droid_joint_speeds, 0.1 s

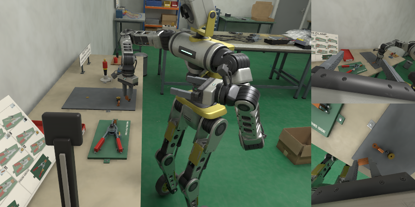R joints 70 72 -90 137 -109 81 48, 290 -247 77, 3 0 -100, 31 -95 1, 31. L joints 3 33 40 129 -63 84 -31, 332 241 346, 41 -91 -7, -91 -41 2, 110. Torso joints 464. Base. Camera 802 756 648, -51 -72 -48, -83 55 6

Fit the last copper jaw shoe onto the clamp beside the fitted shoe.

[0.02, -0.32, 0.15, 0.08, -0.41, 0.01, 1.07, 1.00, 0.00, 0.00, 0.00, 0.00, 0.00, 0.00, 0.00, 0.00, 0.000, 0.000, 0.000, 0.00]
